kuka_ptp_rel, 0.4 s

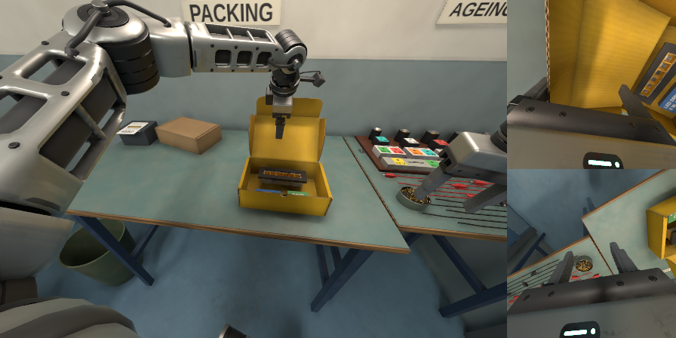R joints 105 53 -89 107 -84 92 -126, 450 -219 153, 17 4 -99, 0 100 4, 66. L joints 115 20 -113 69 -88 71 -28, 633 147 179, 47 11 -87, -85 -21 -49, 108. Torso joints 302. Base. Head 22 38. Camera 120 32 388, 73 29 -62, 37 -93 0

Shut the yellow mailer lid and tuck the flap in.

L: PTP_REL {A1 -4.94, A2 -3.40, A3 1.31, A4 -10.68, A5 4.10, A6 1.84, A7 -7.71}
